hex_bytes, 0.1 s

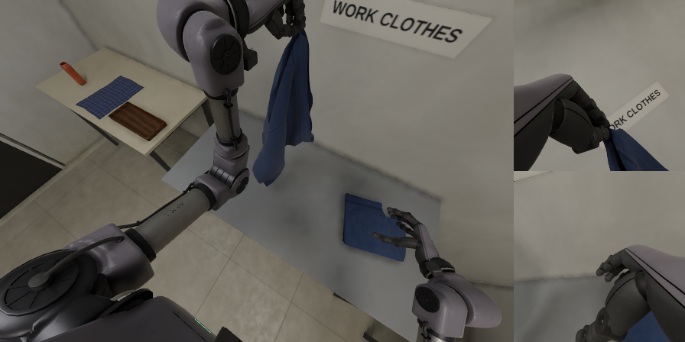R 414 570 99, -49 68 54, 68 -8 73, 84, tips 15 -3 124, 25 96 126, 5 97 125, -15 97 122, -38 92 108. L 82 175 419, 60 64 48, -50 76 -40, 0, tips 14 -38 123, 21 -50 126, 5 -49 125, -11 -47 122, -28 -49 109. Base. Head 31 63. Camera 935, 0 89 45, 100 0 0

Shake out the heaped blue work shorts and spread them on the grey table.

86982B81C8198A781A1E18008008008008008008008008008008008008008008008497FC80A7FA83582EFFF800800800800800800800800800800800800800800800800800800800800
